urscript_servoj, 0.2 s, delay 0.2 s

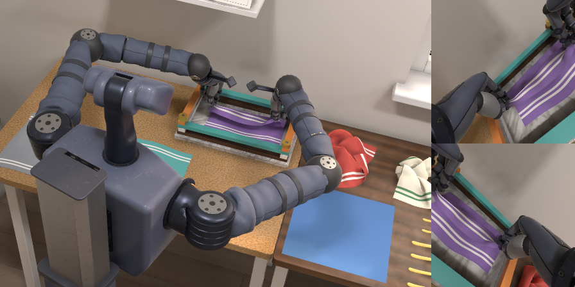R joints 86 29 -82 76 -110 60 -155, 682 -99 871, 0 0 -100, 91 42 0, 0, tips 14 44 122, 22 47 125, 5 49 126, -13 47 122, -28 49 109. L joints 99 28 -103 92 62 -69 77, 632 94 867, 0 0 -100, -100 -8 0, 0, tips 16 -34 124, 20 -47 125, 3 -45 125, -12 -47 122, -28 -49 109. Torso joints 563. Base. Camera -729 -630 2144, 65 33 -69, 52 -85 8
servoj([1.4946, 0.5052, -1.4353, 1.3268, -1.9148, 1.0555, -2.7073]) # right
rq_move(255) # right
set_thumb([0.014, 0.044, 0.122]) # right
set_index([0.022, 0.047, 0.125]) # right
set_middle([0.005, 0.049, 0.126]) # right
set_ring([-0.013, 0.047, 0.122]) # right
set_little([-0.028, 0.049, 0.109]) # right
servoj([1.7305, 0.4883, -1.7967, 1.6038, 1.0745, -1.2108, 1.3387]) # left
rq_move(255) # left
set_thumb([0.016, -0.034, 0.124]) # left
set_index([0.020, -0.047, 0.125]) # left
set_middle([0.003, -0.045, 0.125]) # left
set_ring([-0.012, -0.047, 0.122]) # left
set_little([-0.028, -0.049, 0.109]) # left
set_torso([0.563])
set_base([0.000, 0.000, 0.0000])

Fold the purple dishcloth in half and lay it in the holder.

servoj([1.4606, 0.5448, -1.4518, 1.4036, -1.9558, 1.0325, -2.6557]) # right
set_thumb([0.019, 0.065, 0.112]) # right
set_index([0.019, 0.033, 0.117]) # right
set_middle([0.005, 0.039, 0.121]) # right
servoj([1.6990, 0.4937, -1.8103, 1.6517, 1.0256, -1.2131, 1.3979]) # left
set_thumb([0.018, -0.058, 0.113]) # left
set_index([0.019, -0.032, 0.118]) # left
set_middle([0.005, -0.039, 0.121]) # left
set_base([0.000, 0.000, -0.0003])
